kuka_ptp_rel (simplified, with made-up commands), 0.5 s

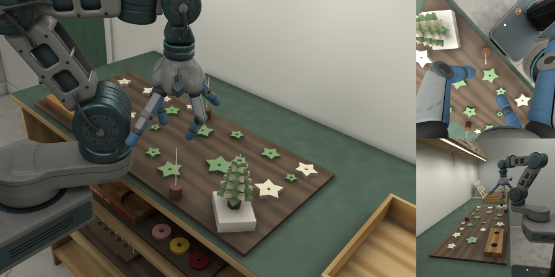R joints 32 8 -39 135 -3 84 -128, 319 -183 186, 1 0 -100, 0 100 0, 58, tips 0 -36 158, 124 0 138, 0 41 158, -124 0 138. Torso joints 564. Base. Camera -202 -710 639, 64 54 -54, 67 -74 6

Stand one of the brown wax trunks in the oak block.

PTP_REL {A1 5.18, A2 -0.28, A3 -2.81, A4 3.48, A5 -0.09, A6 -0.66, A7 -4.81}
GRIP(26.2)
SET_thumb({thumb_x 0.0, thumb_y 10.2, thumb_z 0.1})
SET_middle({middle_x 0.0, middle_y -13.2, middle_z 0.1})
